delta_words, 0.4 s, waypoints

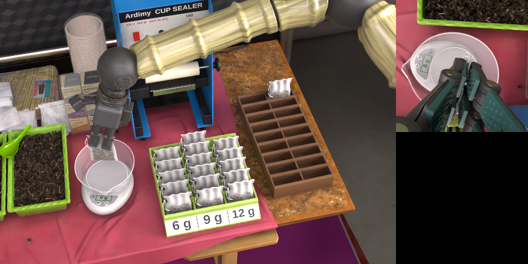R -242 1115 981, -28 96 3, 7 -1 100, 4. Base. Camera 1274, -2 74 67, 100 2 0

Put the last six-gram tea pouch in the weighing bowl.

R down 9 away 1 tipaway 0 close 3 B500500500
